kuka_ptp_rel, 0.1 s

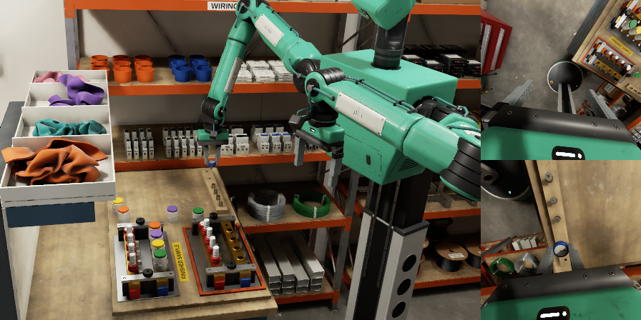R joints 10 112 -74 117 -96 25 -56, 211 -613 125, 0 0 -100, 94 -35 0, 30. L joints 106 43 -83 129 110 -96 88, 399 141 465, 0 0 -100, 0 -100 0, 110. Torso joints 840. Base. Camera 1224 999 1039, -52 -74 -43, -83 55 6

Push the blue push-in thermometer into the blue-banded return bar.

R: PTP_REL {A1 0.52, A2 -0.83, A3 1.46, A4 2.42, A5 -3.73, A6 2.25, A7 5.07}
R: GRIP(0.0)
